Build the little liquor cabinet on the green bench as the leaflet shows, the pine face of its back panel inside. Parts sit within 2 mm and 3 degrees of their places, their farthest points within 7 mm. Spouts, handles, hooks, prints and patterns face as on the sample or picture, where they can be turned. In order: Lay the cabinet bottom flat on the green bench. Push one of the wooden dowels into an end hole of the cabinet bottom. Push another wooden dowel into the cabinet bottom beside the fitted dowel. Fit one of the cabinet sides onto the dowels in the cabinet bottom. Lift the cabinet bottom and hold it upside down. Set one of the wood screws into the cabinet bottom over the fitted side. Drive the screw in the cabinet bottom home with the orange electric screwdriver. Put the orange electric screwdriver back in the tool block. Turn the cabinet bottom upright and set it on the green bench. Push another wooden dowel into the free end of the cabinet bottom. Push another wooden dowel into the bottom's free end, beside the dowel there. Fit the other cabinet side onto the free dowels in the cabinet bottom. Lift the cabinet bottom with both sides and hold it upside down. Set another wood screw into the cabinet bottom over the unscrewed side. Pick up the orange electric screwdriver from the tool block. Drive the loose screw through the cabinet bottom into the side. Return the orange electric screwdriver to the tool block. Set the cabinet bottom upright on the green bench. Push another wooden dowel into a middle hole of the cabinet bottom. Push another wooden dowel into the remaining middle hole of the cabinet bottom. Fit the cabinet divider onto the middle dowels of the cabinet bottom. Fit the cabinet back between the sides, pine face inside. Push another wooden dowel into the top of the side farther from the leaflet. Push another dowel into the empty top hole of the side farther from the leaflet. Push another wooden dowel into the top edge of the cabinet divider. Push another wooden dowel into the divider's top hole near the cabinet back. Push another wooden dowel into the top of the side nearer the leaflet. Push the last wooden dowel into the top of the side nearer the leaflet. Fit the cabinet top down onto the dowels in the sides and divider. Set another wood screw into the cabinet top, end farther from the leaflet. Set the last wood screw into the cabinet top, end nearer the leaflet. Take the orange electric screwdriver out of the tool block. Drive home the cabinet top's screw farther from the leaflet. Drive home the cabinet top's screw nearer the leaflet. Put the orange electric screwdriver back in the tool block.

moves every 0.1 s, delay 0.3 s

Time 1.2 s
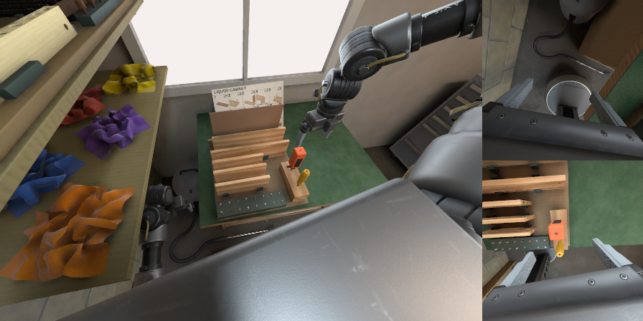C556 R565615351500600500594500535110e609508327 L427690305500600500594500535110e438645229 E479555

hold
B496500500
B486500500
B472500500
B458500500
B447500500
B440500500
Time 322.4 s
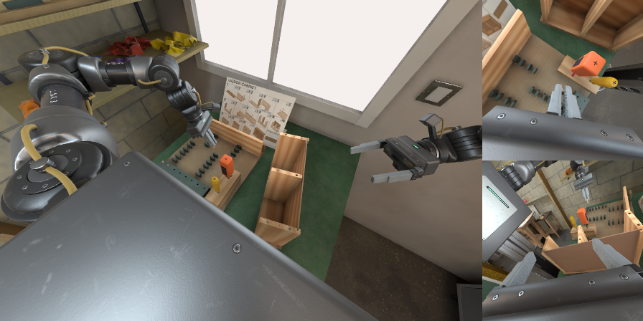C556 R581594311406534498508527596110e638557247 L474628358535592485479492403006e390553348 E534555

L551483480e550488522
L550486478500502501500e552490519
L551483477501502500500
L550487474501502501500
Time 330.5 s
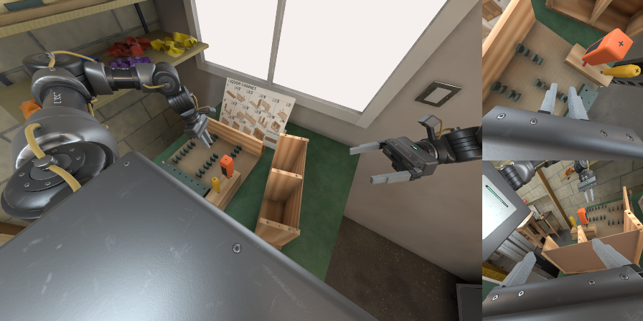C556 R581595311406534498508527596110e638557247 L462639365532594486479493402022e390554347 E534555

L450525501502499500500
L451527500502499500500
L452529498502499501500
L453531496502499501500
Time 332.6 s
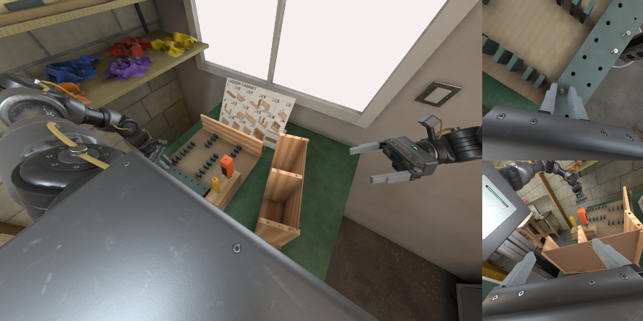C556 R581595311406534498508527596110e638557247 L405679364531595495483500402022e375560332 E534555

hold
hold
hold
L500499500
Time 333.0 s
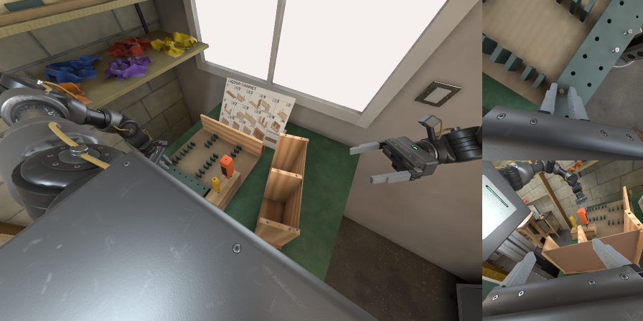C556 R581595311406534498508527596110e638557247 L405680364530595495483500402021e375561333 E534555

L500493500
L500486500
L500480500
L502476500
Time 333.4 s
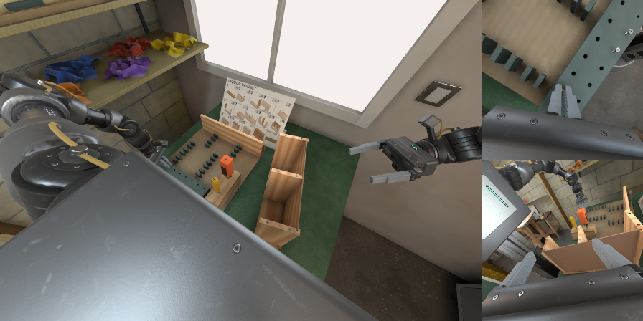C556 R581595311406534498508527596110e638557247 L405680364530595494483500402006e376561333 E534555

L511471502500500499500e491492487
L521467505499500498500e494495490
L532466509498501498500
L540466512498501498500
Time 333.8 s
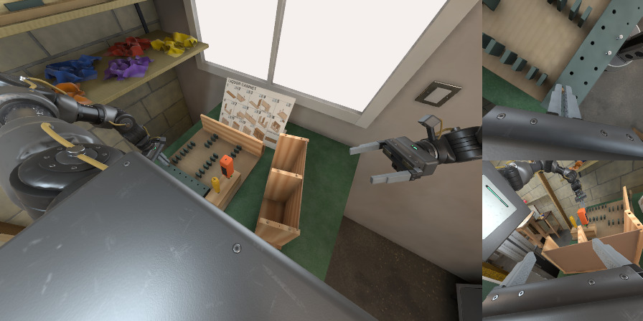C556 R581595311406534498508527596110e638557247 L405673364530595495483500402006e372557329 E534555

L545469513498501498500
L548472513498501498500
L550475512498502498500
L551477511498502498500
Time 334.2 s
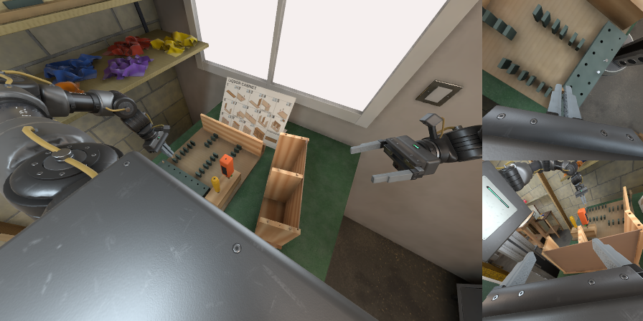C556 R581594311406534498508527596110e638557247 L417658368532594493482499402006e371554328 E534555

L551479510
L552481510499501499500e525498525
L553482508499501499500e529496528
L553482507499502499500
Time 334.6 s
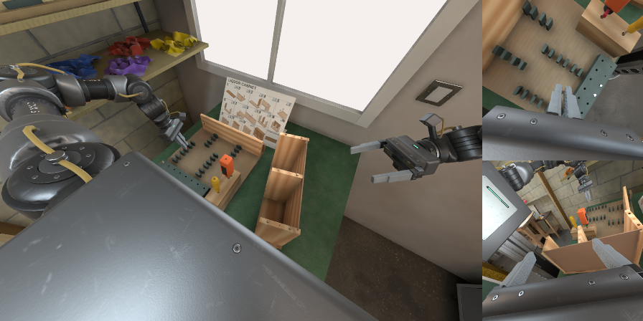C556 R581594311406534498508527596110e638557247 L437647372534593490480497402006e378555336 E534555

L553483505
L553484505500501500500
L553483503500501500500
L553484502500502500500
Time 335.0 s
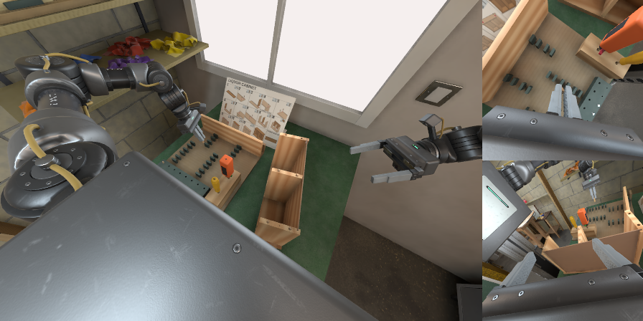C556 R581594311406534498508527596110e638557247 L458640376535593488478496402006e389555346 E534555

L553484500500502500500e540493522
L553485499e542491521
L554484497500501501500
L554485495501502501500
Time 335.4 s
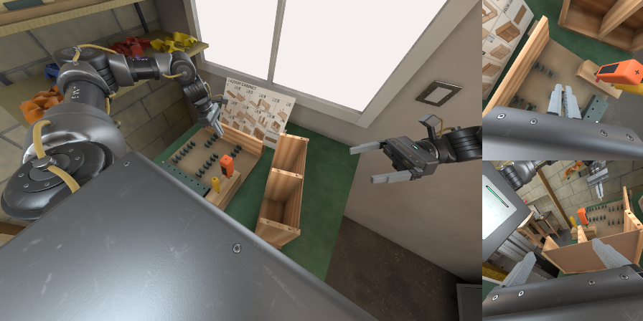C556 R581594311406534498508527596110e638557247 L480633377535593487476496403006e404554356 E534555

L553487493
L553486492501501500500
L553486491501501501500
L552487490502502501500e551488504
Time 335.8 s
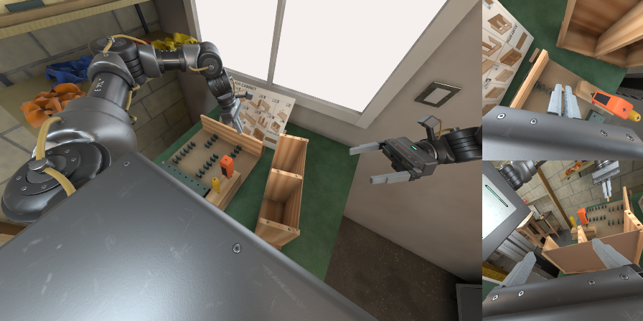C556 R581595311406534498508527596110e638558247 L502628376533593487474495404006e423552364 E534555

L553488489502502501500e551487502
L552489489502501501500e551491499
L551490489502501501500
L546493491503501501500
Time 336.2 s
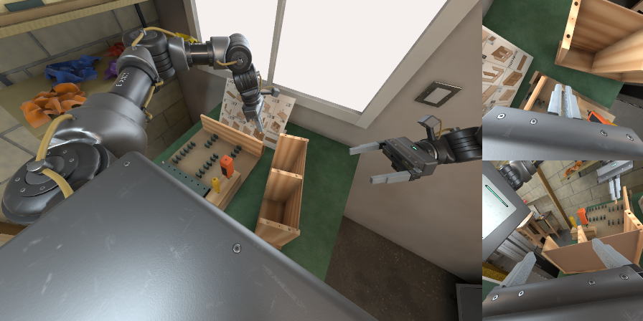C556 R581594311406535498508527596110e638557247 L524622373532594488472497404006e443548367 E534555

L536496493
L524497496502500500500
L511499499501500500500
L503499500
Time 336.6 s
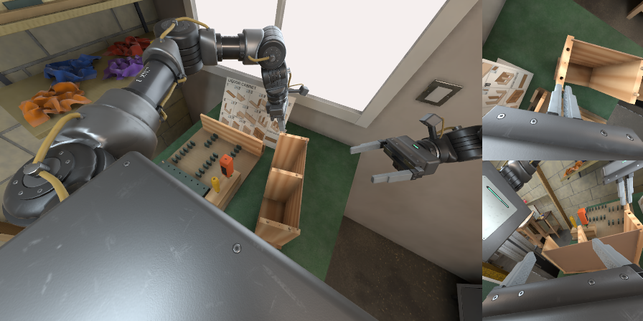C556 R581594311406534498508527596110e638557247 L544618369530595490471499404006e463544366 E534555

L499500500
hold
hold
L496503500
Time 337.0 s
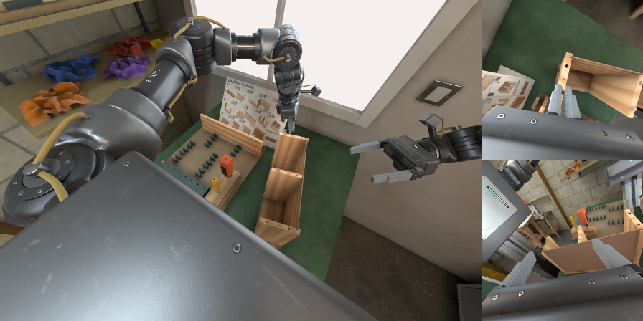C556 R581594311406534498508527596110e638557247 L551617368530595491470500404006e470544364 E534555

L492505501
L491506502
L493506501
L496506500
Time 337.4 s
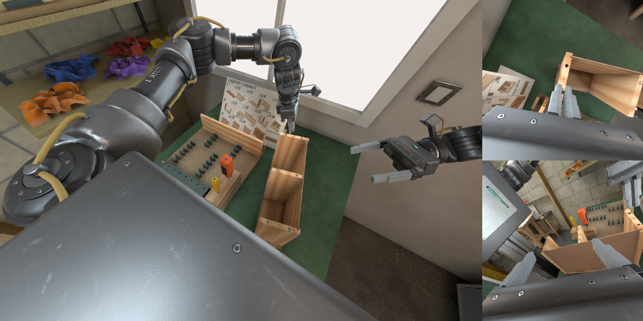C556 R581594311406534498508527596110e638557247 L550617368530595491470500404006e470544364 E534555

L499506500
L500507500
L500508500
L500507499
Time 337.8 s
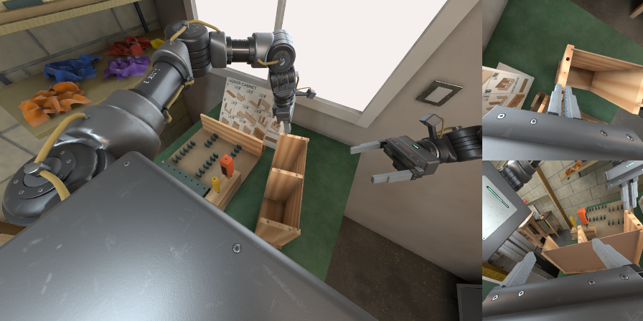C556 R581594311406534498508527596110e638557247 L547620368530595491470500404006e467546365 E534555

hold
hold
hold
hold
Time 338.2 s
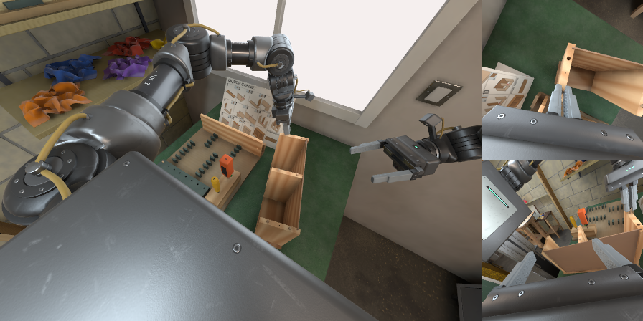C556 R581594311406534498508527596110e638557247 L548622369530595491470501404006e467547365 E534555

hold
L499502500
L499501500500500501510
L499500499500500501507
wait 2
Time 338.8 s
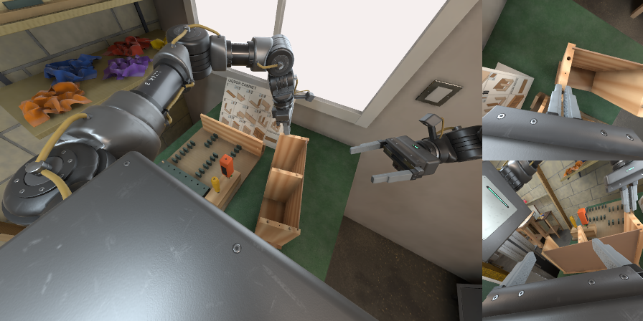C556 R581594311406534498508527596110e638557247 L548622368530595491470501404006e467547365 E534555

hold
L500496500
L500493500
L500491500
L500493500
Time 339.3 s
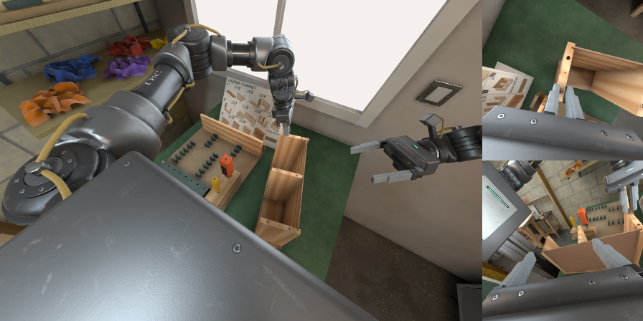C556 R581594311406534498508527596110e638557247 L547622368529595491470500404013e467547365 E534555

L500496500
hold
hold
L500500500500500500487
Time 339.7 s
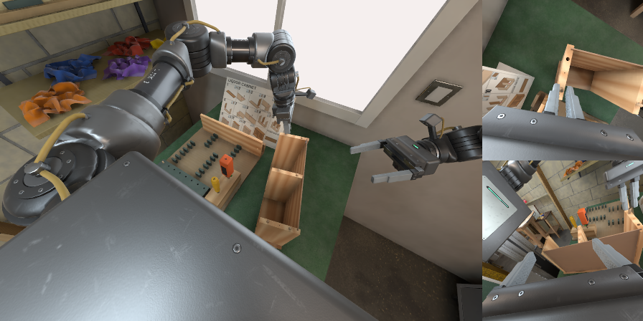C556 R581594311406534498508527596110e638557247 L547619368529595491470501404013e467545365 E534555

hold
hold
hold
hold
hold
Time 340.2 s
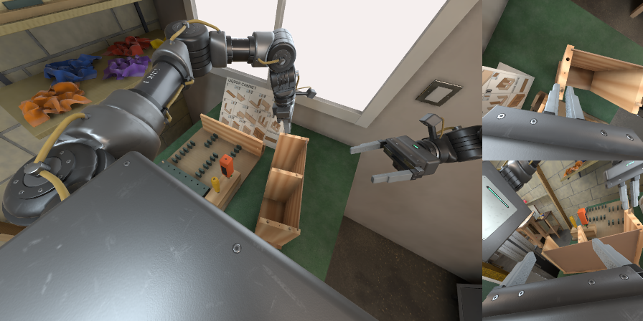C556 R581594311406534498508527596110e638557247 L547619368529595491470500404011e467545365 E534555

L499502500
L498507501
L498511502
L499515502
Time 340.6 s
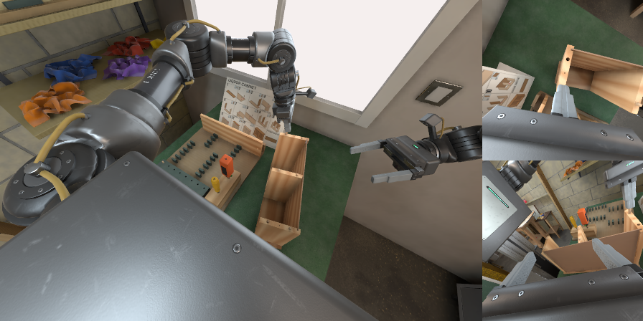C556 R581594311406534498508527596110e638557247 L547619368529595491470500404000e467545365 E534555

L500519502
L501521502
L500514502
L499500501
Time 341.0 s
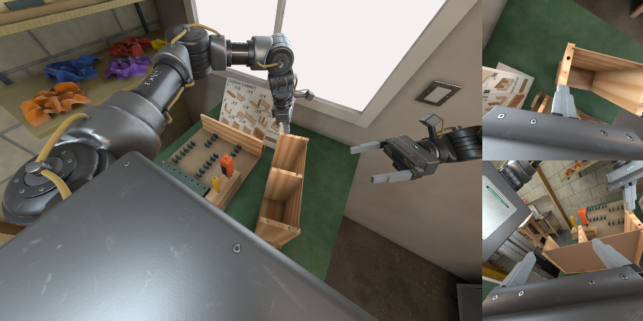C556 R581594311406534498508527596110e638557248 L547622369530595492470501405000e467547366 E534555

L494491502499500501522e493489501
L487485502
L473487504499499499500
L457496506498499499500
